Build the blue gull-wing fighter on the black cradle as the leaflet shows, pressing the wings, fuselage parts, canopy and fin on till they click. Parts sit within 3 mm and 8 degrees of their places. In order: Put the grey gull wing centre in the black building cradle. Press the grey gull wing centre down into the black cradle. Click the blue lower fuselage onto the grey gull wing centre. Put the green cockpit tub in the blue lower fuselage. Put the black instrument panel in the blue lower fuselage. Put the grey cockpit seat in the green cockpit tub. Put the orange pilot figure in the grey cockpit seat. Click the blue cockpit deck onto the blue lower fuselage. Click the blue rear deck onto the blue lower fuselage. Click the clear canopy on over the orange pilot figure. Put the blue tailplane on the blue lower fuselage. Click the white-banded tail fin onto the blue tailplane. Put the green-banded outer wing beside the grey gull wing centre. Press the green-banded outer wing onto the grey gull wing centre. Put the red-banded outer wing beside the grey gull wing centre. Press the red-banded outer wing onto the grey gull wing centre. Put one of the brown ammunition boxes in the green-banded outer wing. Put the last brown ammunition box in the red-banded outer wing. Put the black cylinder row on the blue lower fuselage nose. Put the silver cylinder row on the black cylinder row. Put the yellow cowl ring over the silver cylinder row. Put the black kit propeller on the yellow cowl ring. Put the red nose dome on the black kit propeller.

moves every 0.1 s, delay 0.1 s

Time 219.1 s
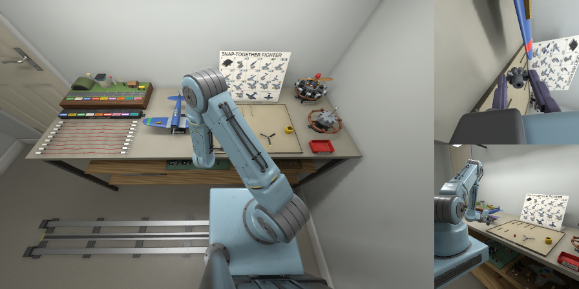C557 R484665368502535594499406535034e488566329

R448497483516500500500e453523464
R450496484516500500500e459523463
R450496485516500500500e463524463
R451497488515500500500e470525469
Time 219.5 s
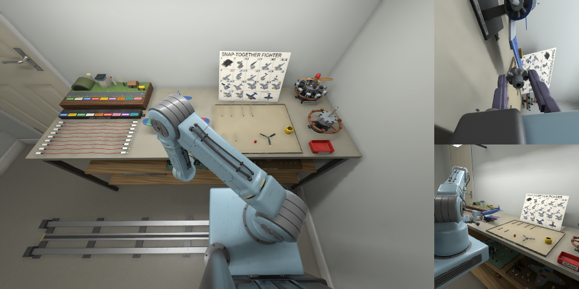C557 R464663362502514599499401514034e469577313

R456497493512500500500
R471498503507500500500
R485499509
R494500509
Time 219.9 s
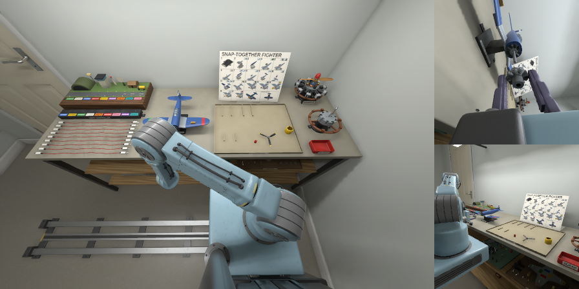C557 R448662361502499600499400499034e464583308

R498500504
R500500501
hold
hold
hold
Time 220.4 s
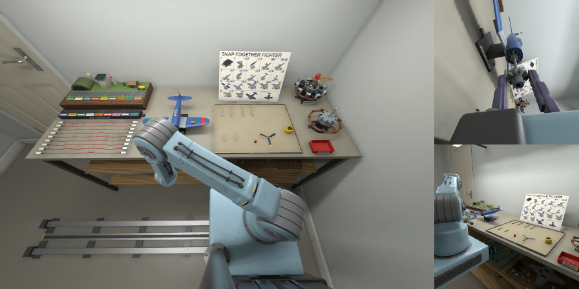C557 R447662363502500600499400500034e464583309

R500500506
R500500512
R500500513
R500500510
